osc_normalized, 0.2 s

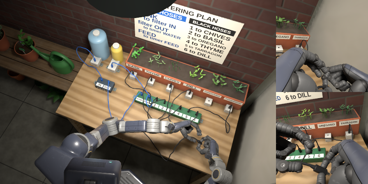R 528 -186 1055, -5 71 -71, 100 7 0, 1, tips 17 35 106, 19 56 108, 6 45 63, -10 43 56, -22 42 51. L 525 -158 1106, 4 -90 -44, -100 -5 1, 28, tips 15 -25 124, 24 -68 125, 6 -68 125, -9 -40 66, -21 -39 59. Base. Camera 90 -176 2372, 31 29 -91, 66 -75 -2

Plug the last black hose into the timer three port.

[0.000, 0.000, 0.000, 0.000, 0.000, 0.000, 1.00, 0.000, 0.000, 0.000, 0.000, 0.000, 0.000, 0.000, 0.000, 0.000, 0.000, 0.000, 0.000, 0.000, 0.000, 0.000, 0.000, -0.011, -0.008, 0.000, 0.000, 0.000, 0.41, 0.000, 0.000, 0.000, 0.000, 0.000, 0.000, 0.000, 0.000, 0.000, 0.000, 0.000, 0.000, 0.000, 0.000, 0.000, 0.000, 0.000, 0.000]
